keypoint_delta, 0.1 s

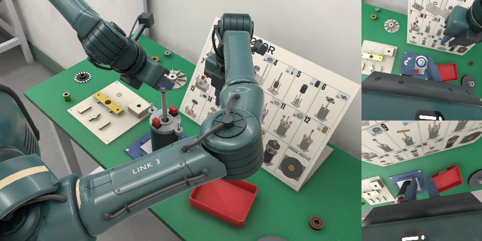R 109 606 630, -1 100 -1, 71 0 -70, 26. L -40 525 621, 44 79 44, 72 -1 -70, 29. Base. Camera 1587, 0 73 69, 100 0 0

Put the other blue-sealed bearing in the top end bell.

R500500500 L500505500493500507507500493 B500500500
